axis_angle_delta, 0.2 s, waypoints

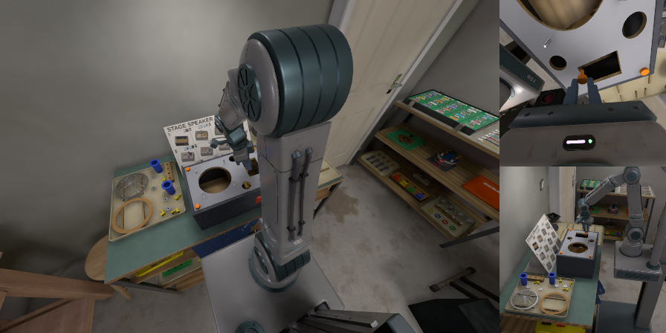R 394 -64 1079, -10 -26 -96, 92 -38 0, 17. Base. Camera -7 118 1599, 58 -27 -77, -42 -91 0

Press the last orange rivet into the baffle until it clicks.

position: -3.4 -5.0 0.0; rotation: -0.09 0.04 -1.00 7.0; gripper: 0.0
base: 0.0 0.0 0.0
